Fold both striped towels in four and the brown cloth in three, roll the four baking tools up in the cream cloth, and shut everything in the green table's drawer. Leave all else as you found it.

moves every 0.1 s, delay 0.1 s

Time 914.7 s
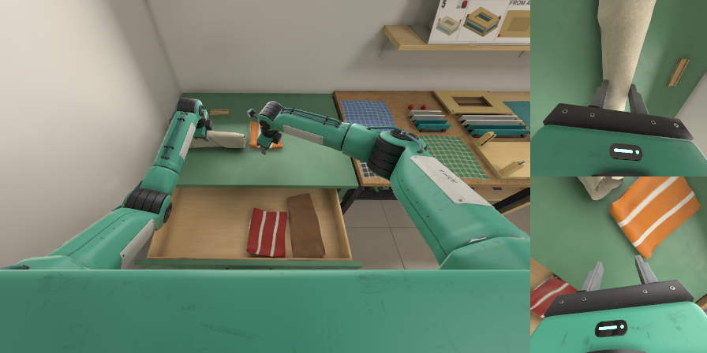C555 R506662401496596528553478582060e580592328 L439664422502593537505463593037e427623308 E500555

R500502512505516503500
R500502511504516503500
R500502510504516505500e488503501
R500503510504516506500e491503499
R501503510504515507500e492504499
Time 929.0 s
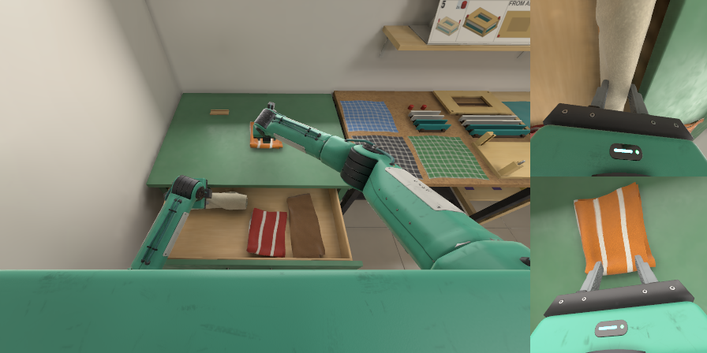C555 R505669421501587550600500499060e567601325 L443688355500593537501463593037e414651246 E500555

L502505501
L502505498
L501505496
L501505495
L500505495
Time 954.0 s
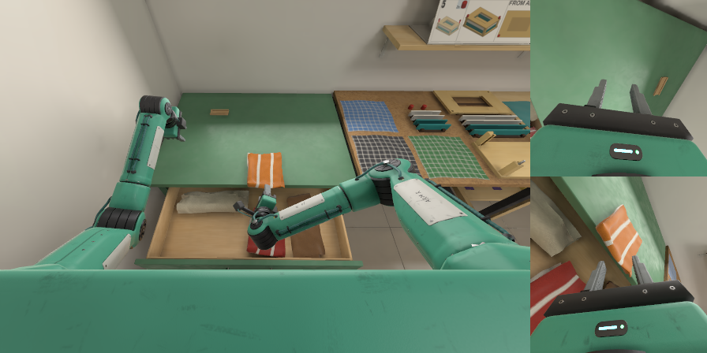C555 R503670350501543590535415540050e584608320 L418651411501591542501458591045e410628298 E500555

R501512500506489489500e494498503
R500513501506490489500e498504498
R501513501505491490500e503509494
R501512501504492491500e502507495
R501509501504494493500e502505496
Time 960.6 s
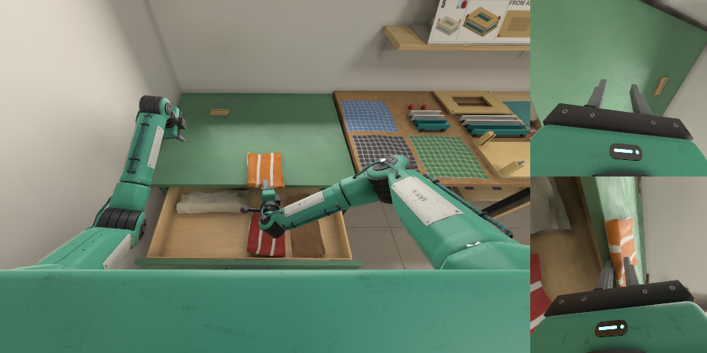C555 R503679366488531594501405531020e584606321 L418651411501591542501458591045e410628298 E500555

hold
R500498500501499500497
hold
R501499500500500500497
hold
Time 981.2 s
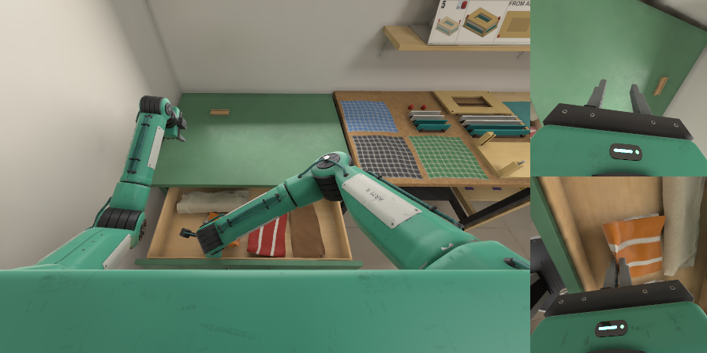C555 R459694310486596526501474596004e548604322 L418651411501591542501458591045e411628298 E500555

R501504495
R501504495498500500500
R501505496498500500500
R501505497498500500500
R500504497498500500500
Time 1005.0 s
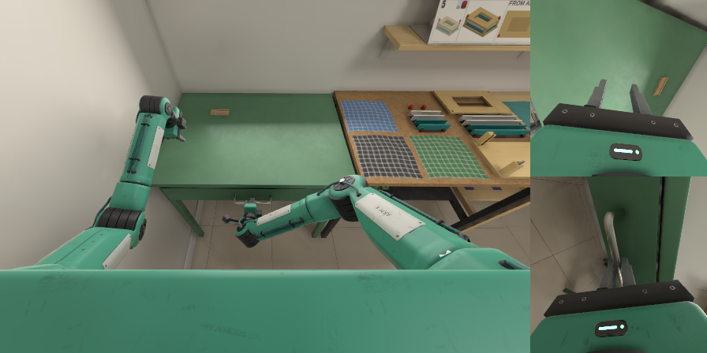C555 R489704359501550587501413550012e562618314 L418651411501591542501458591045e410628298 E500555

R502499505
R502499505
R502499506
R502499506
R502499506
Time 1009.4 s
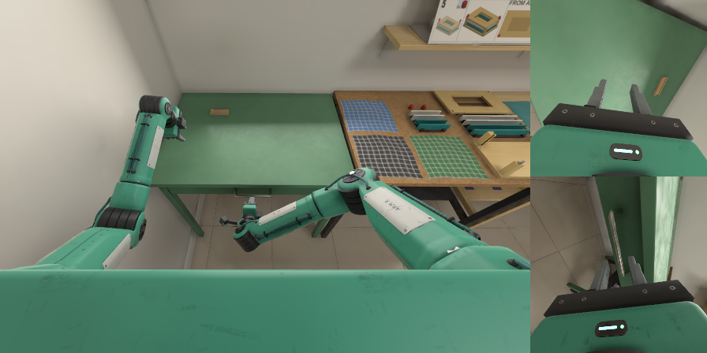C555 R490691348501555584501416555036e568614318 L418651411501591542501458591045e410628298 E500555

R509480477496500500500
R510479477495500500500
R512480479496500500500e514491505
R513480479496500500500e514491505
R514480480496500500500e515492504
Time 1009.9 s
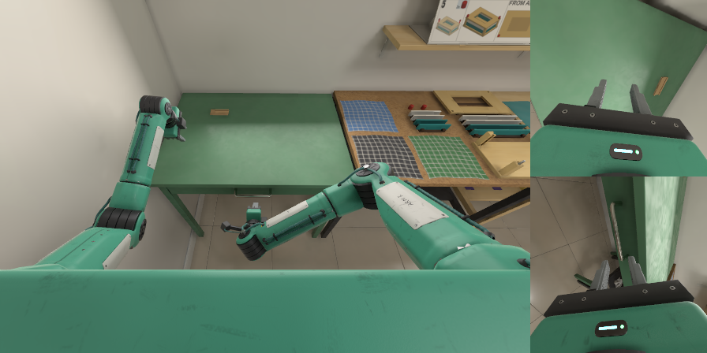C555 R495682338501561580500420561036e574611319 L418651411501591542501458591045e410628298 E500555

R515480481496501500500e516492503
R516479482496501500500
R518479482496500500500
R519480483496500500500
R519480485496500500500
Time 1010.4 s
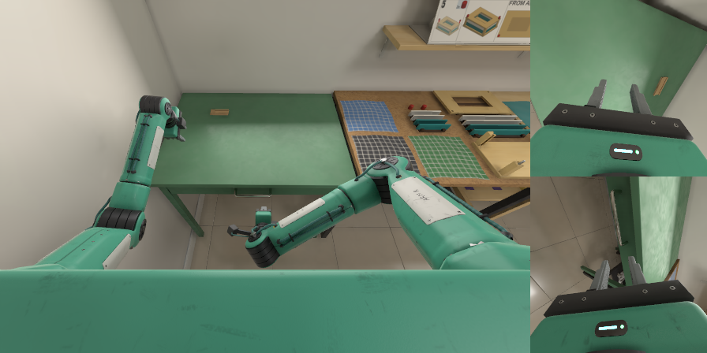C555 R503671328501567574501426567036e583607321 L418651411501591542501458591045e410628298 E500555

R517482488497500500500
R515485490498500500500
R512489492498501500500e510492502
R508491494
R504495497
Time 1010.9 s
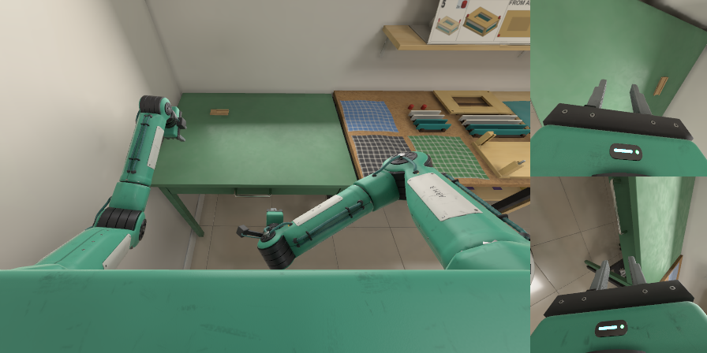C555 R511664322501571571501429571036e592602321 L418651411501591542501458591045e410628298 E500555

hold
hold
hold
hold
hold
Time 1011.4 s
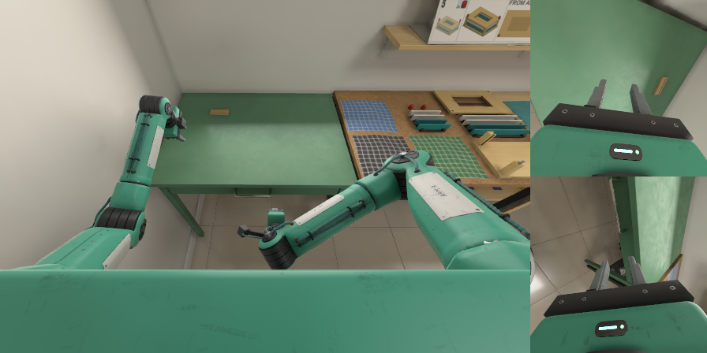C555 R511663322501571571501429571036e592602321 L418651411501591542501458591045e410628298 E500555

hold
hold
hold
hold
hold
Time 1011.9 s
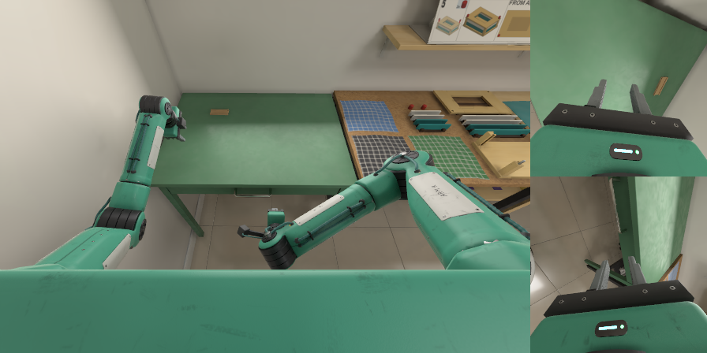C555 R511663322501571571501429571036e592602321 L418651411501591542501458591045e410628298 E500555

done
